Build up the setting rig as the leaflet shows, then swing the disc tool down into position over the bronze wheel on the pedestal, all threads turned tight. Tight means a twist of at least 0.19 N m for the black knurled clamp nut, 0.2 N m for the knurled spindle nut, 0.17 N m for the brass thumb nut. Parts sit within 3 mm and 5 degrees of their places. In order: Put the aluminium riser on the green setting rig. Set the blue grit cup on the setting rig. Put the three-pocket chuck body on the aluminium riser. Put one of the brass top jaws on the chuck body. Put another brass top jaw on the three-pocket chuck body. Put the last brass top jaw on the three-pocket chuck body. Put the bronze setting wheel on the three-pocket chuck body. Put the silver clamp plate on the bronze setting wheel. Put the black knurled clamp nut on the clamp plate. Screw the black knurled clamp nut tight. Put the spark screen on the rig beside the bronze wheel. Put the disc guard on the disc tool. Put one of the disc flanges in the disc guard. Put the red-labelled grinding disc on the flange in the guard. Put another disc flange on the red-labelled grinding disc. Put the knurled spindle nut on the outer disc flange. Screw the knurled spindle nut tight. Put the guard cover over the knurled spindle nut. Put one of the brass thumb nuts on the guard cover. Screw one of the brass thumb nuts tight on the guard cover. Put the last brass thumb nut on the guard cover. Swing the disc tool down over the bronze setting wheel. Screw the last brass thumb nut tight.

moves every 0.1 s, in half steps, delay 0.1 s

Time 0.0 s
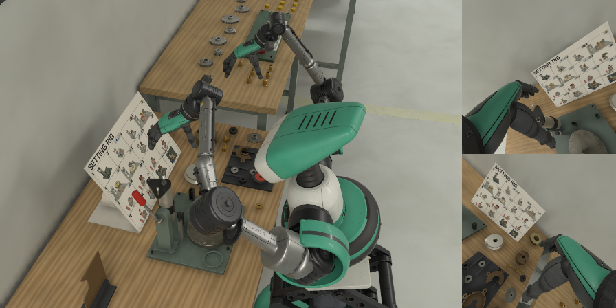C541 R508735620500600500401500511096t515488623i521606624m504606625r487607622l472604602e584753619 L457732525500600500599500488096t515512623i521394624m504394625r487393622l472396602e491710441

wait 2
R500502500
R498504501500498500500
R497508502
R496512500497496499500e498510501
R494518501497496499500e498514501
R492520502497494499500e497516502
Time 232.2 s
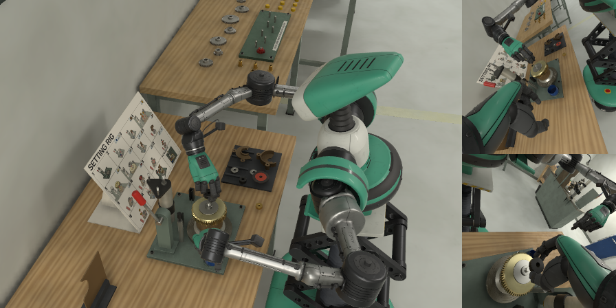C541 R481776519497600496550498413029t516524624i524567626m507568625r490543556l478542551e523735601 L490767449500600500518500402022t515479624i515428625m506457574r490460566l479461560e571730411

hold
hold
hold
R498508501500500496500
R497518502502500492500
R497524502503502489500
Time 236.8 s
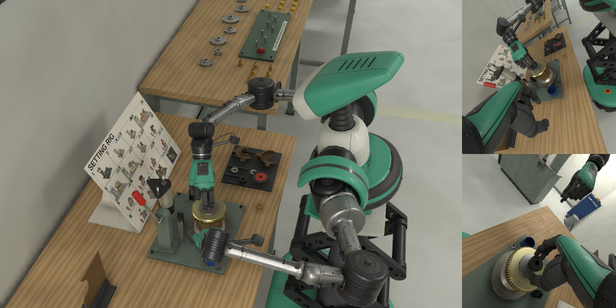C541 R480785520500600502525502403032t515523624i524571626m506570626r490540566l479539559e524747605 L490767449500600500518500402022t515479624i515428625m506457574r490460566l479461560e572730411

R502498499498436501500t500504500i500500499m500500499
R501498502500496500500t500505499i500495499m500496499r500500499e499494498
R500498504501562502500t500512497i499492499m500494498r500500497l500500498e510496566
R500498504500602500500t501513497i499491499m500492498l501500497
R501498502498614501500t502514496i499491498m500492497r500500497e523474593
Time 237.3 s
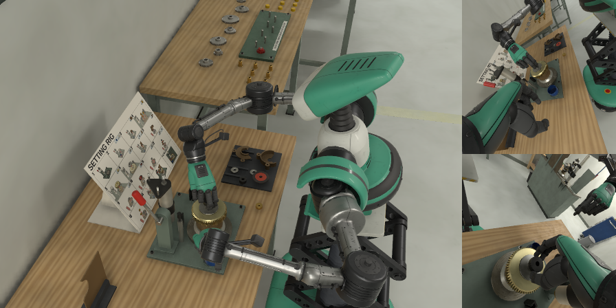C541 R480785520499600502516502401029t514525624i524570626m506569626r490540564l479539558e524746607 L490767449500600500518500402022t515479624i515428625m506457574r490460566l479461560e572730411

R501498502498610501500t502515496i499490498m500490497r500500497l501501497
R500496500498604501500t503517495i498489497r500500497
R500494500497600499500m499490497r500500497l500500498
R500492500498600501500r500500497l500500498e501470502
R500492500498604501500l500500498
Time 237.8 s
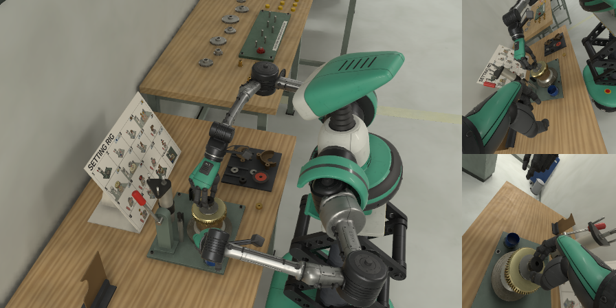C541 R480785520500600501439501421028t515525624i524569625m506568625r491540560l479539555e527736617 L490767449500600500518500402022t515479624i515428625m506457574r490460566l479461560e572730411

R499490498498610501500r500501497l500501498
R498490497500618500500
R500490496500624500500e481472405
R500492496500626500500i499491498m500494498r499501499l500501499e483480385
R498492497500616500500t502514497i499494499m500496498e490492389
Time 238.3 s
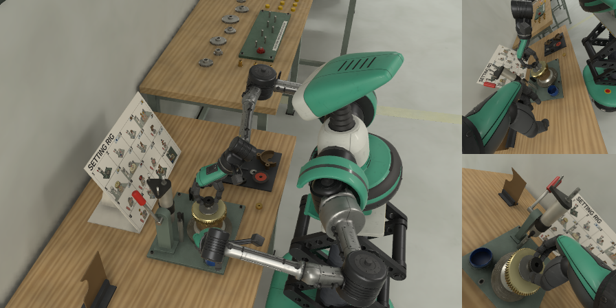C541 R480784520499600500402499519029t514523624i524567625m506567625r490541557l479541552e523731599 L490767449500600500518500402022t515479624i515428625m506457574r490460566l479461560e572730411

R499492498502578499500t501504500i500499500m500499500r500501500
R499492498502526499500t502500500i500501500m500501500r501499501l500499501
R500496500502458499500t502499500i500502500m500501500
R500500500500406500500t502499500i500503500m500501500e506496584
R502502503500378500500t501499500i500504500m500502500
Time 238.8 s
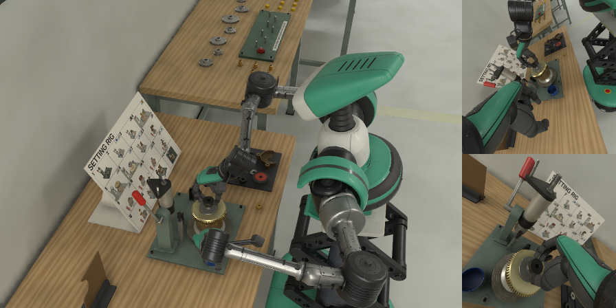C541 R480783519499600501405499532033t515521625i524569625m506569626r491541558l478540552e522731592 L490767449500600500518500402022t515479624i515428625m506457574r490460566l479461560e572730411

R502502503500374500500t500498500i500504500m500503500e519514606
R502502503500378500500
R503502501500384500500e519514565
R503502501498392501500t500500499m500502500r500500502l500500502
R500500500497398499500t500501500r499500504l500500503
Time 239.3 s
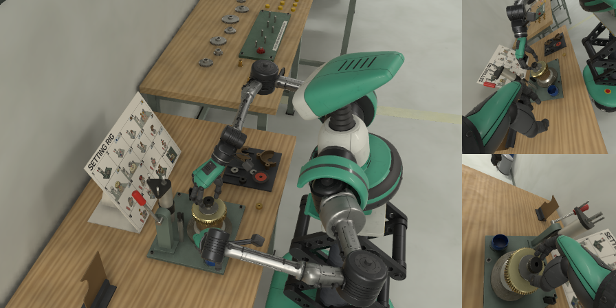C541 R480784520499600502424501435039t515519625i524573625m506572626r491540558l478540553e526733614 L490767449500600500518500402022t515479624i515428625m506457574r490460566l479461560e572730411

R500502500497400499500r499499504l500499503
R500502500497400499500r499500506l500500502
R500502500497398499500t500501500i500499500m501498500r500500505l501499504
R499500498499392498500t500505500i500495500m501494500
R501502497500384500500e477506403
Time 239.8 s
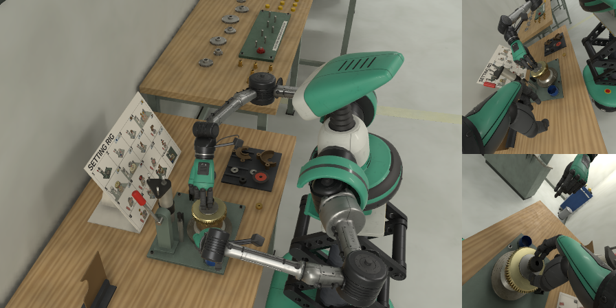C541 R480785520499600501511502401036t515521624i524573626m507572626r490540566l479539558e524746609 L490767449500600500518500402022t515479624i515428625m506457574r490460566l479461560e572730411

R503500498500408500500t500505500i500500499m500499500l500500501
R503498501500450500500t500505500i500501500m500500499
R501498502500516500500t500506499i500496500m500496499
R499500503500578500500t500512497i499492499m499491497r500500497l500501498e514492577
R501498502500610500500t500515496i499491498m499490497l501500497
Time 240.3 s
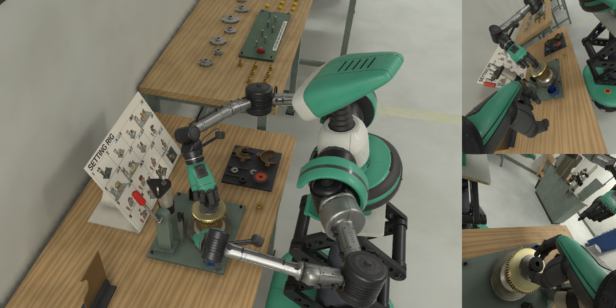C541 R480785520500600502530502405030t515525625i524570626m507570626r490540566l479539559e523745604 L490767449500600500518500402022t515479624i515428625m506457574r490460566l479461560e572730411

R501498502500612500500t502514496r500500497l501501497
R500496500498606501500t502515496i499491498m500490497r500500497l501501498e518446561
R500496500498602501500t503517495i499491498m500489496r500500497l500500498
R500494500498598501500r500500497l500500498e510450517
R500492500498598501500m500490497r500500497l500500498e499496494
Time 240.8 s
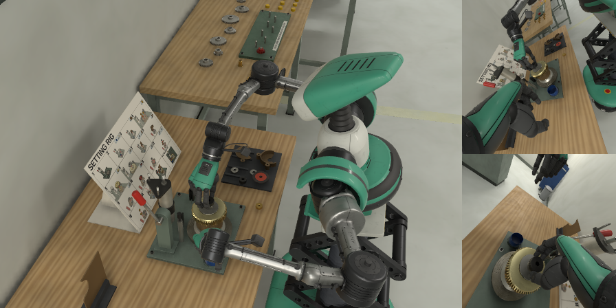C541 R480785520500600501442501418028t515525624i524569625m506568625r490540561l479540555e527733617 L490767449500600500518500402022t515479624i515428625m506457574r490460566l479461560e572730411

R499490498498606501500i498491498l500501498e489516472
R499490498498616501500r500501497l500501498
R498490497498622501500
R498490497500626500500
R498492497502628499500t502519495i499493498m500493497r499501499l500501499e485480384
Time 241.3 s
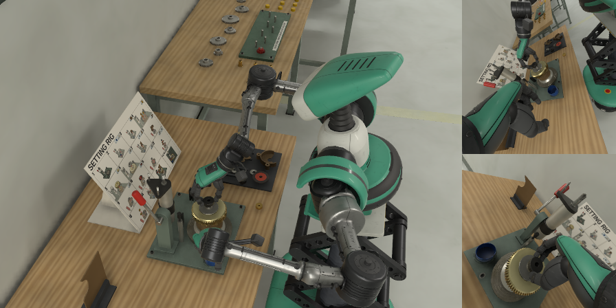C541 R480785520500600500400499493029t515523624i524568625m506567626r490541557l479541552e524734608 L490767449500600500518500402022t515479624i515428625m506457574r490460566l479461560e572730411

R500492496502606499500e494476396
R501492497503560501500
R499492498t506520495r500502499
hold
hold
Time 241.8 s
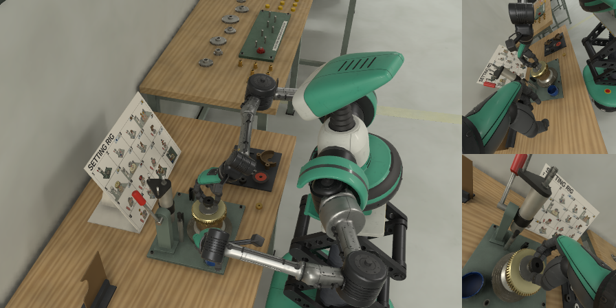C541 R480784520498600501413498550029t513524624i524568625m506568626r490543556l478542551e522731589 L490767449500600500518500402022t515479624i515428625m506457574r490460566l479461560e572730411

R501498497501504497500t505516496i499495499m500493498
R502502499501498497500t501506499i500498500m500497499
R502502499501456497500t499499500i500501500m500501500r500499500
R502502499501408497500t499498500m500501500
R502502499499380498500t500498500i500502500m500502500e512502606
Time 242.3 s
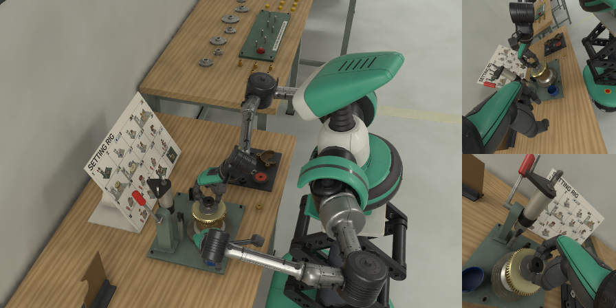C541 R480785519500600501403500524032t513522624i524569625m506570626r490542556l478542551e522732596 L490767449500600500518500402022t515479624i515428625m506457574r490460566l479461560e572730411

R503500501500374500500t500498500i500502500m500502500
R504498502498378501500t500496500i500504500m500504500
R503500501497386499500t500497500i500502500e519516570
R501500502497392499500t501499500i500502500r500499502l500500502
R498500501497398499500r500498506l501498505
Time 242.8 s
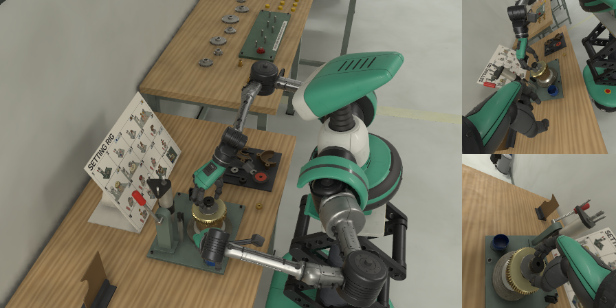C541 R481785520500600502429501430039t513519624i524573625m506574626r490542556l478542552e526735616 L490767449500600500518500402022t515479624i515428625m506457574r490460566l479461560e572730411

R498498501497400499500t502501500m500500499r500500505l500499503
R498498501497400499500r500499503l501498505
R500500500497400499500t501501500m500499500r500500505l500499504e485540458
R499500498499394498500t501505500i500495500m500495500r500499505
R499500498500384500500e477508403
